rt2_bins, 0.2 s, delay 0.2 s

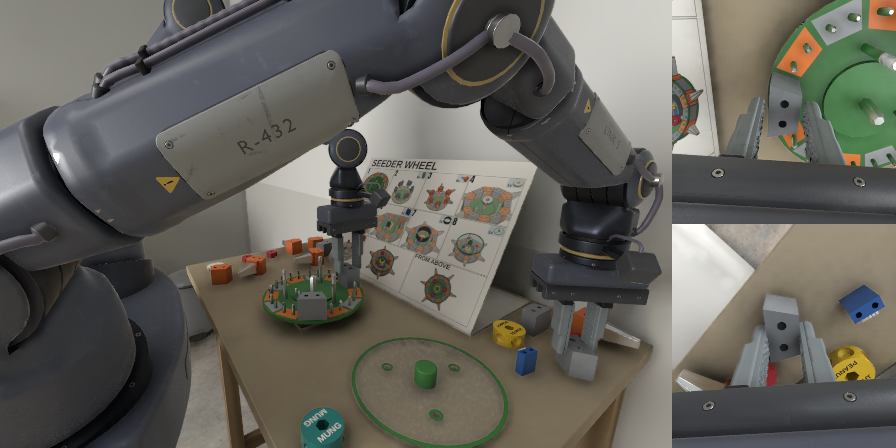R 633 -317 37, 0 0 -100, -78 63 0, 24. L 478 15 72, 0 0 -100, -100 -6 0, 32. Base. Camera 175 -487 300, 47 85 -24, 87 -49 -2

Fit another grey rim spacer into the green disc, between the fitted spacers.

0 127 130 145 128 128 128 255 127 151 149 128 128 132 181 128 128 128
